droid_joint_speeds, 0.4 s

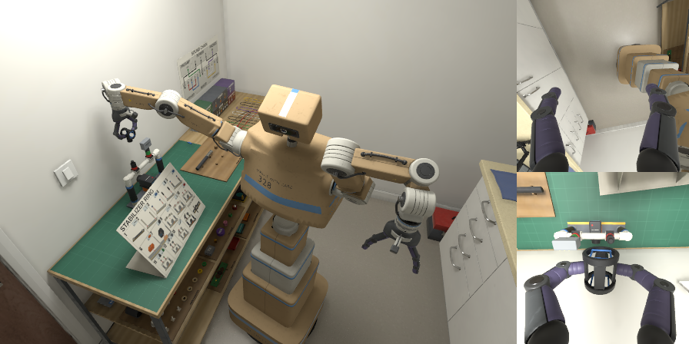R joints -33 138 -48 37 -50 92 60, 227 -730 377, 0 0 -100, 98 18 0, 36, tips 0 -30 130, 0 23 129. L joints 143 -14 80 115 84 55 -109, 220 453 386, 0 0 -100, 0 -100 0, 126, tips 0 75 146, 0 -74 147. Torso joints 525. Base. Camera 881 414 1164, -64 -42 -65, -55 83 1

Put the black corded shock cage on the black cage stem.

[0.00, 0.01, 0.00, 0.01, -0.01, 0.00, 0.00, 0.83, 0.000, 0.000, 0.000, 0.000, 0.000, 0.000, 0.00, 0.01, 0.00, -0.01, 0.00, 0.00, 0.00, 0.00, 0.000, 0.000, 0.000, 0.000, 0.000, 0.000, 0.000, -0.017, -0.014, 0.093]
